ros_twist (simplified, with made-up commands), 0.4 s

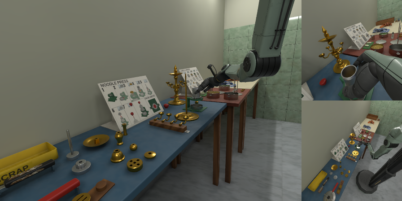R 561 -376 134, 69 33 -65, 42 -91 -2, 46, tips 20 12 148, 20 100 150, 8 53 89, -13 49 79. Base. Camera 10 646 357, 69 -69 -23, -72 -69 -8

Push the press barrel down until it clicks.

twist: {linear: {x: -0.002, y: -0.005, z: -0.006}, angular: {x: 0.02, y: -0.13, z: 0.65}}
gripper: {position: 0.046}
thumb: {thumb_x: 0.000, thumb_y: 0.000, thumb_z: 0.000}
index: {index_x: 0.000, index_y: 0.000, index_z: 0.000}
middle: {middle_x: 0.000, middle_y: 0.000, middle_z: 0.000}
ring: {ring_x: 0.000, ring_y: 0.000, ring_z: 0.000}
cmd_vel: {linear: {x: 0.000, y: 0.000}, angular: {z: 0.000}}
